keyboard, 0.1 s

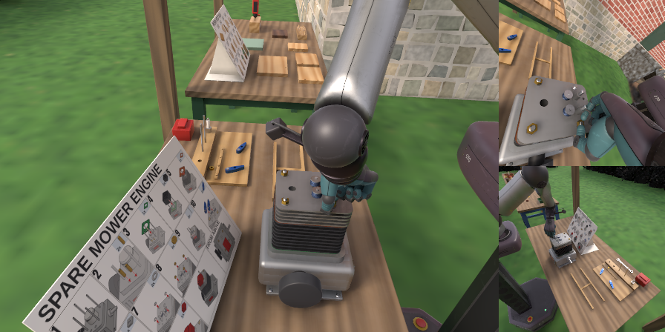R 165 413 448, 0 100 0, 60 0 80, 2, tips 18 34 106, 19 60 108, 7 43 74, -10 41 66, -22 39 60. Base. Camera 628, 1 59 81, 100 -3 0

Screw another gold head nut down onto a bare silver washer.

> e1 x2 index 0 -2 0
